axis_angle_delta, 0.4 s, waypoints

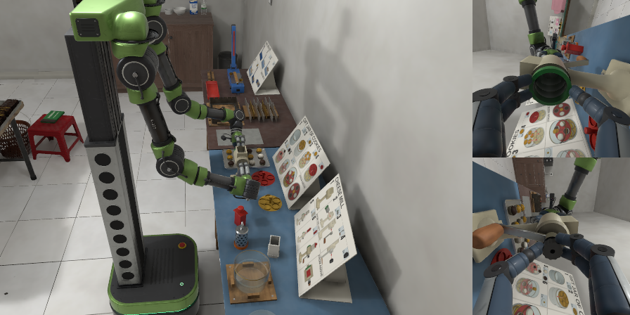R 469 -13 928, -1 100 2, -5 -2 100, 16, tips 0 -18 144, 12 14 145, -12 17 146. L 471 129 928, 1 -100 0, -7 0 -100, 50, tips 0 33 145, 12 -34 146, -12 -33 146. Base. Camera 256 -1361 1961, 11 81 -58, 99 -11 3

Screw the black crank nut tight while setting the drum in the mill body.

right position: 0.1 -0.1 0.0; rotation: -0.03 1.00 0.02 54.4; gripper: 0.3; thumb: 0.0 0.3 -0.1; index: 0.0 -0.2 -0.1; middle: 0.0 -0.2 -0.1
left position: 0.0 0.0 0.1; rotation: 0.02 -1.00 0.00 44.6; gripper: 3.5; thumb: 0.0 -3.4 -1.1; index: 0.0 3.0 -1.0; middle: 0.0 2.7 -0.8
base: 0.0 0.0 0.0
